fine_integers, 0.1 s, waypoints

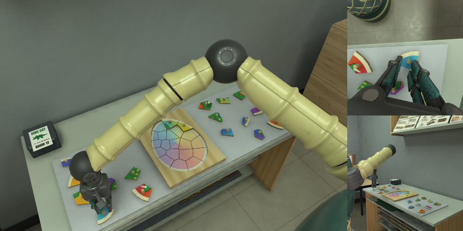R 699 245 68, -1 -1 -100, 58 81 -1, 24. Camera 215 369 944, 50 -48 -72, -71 -70 -2
69918,24507,6796,-9574,-29862,192,2400

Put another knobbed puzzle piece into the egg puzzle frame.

69801,25757,5856,-9619,-29888,46,2400
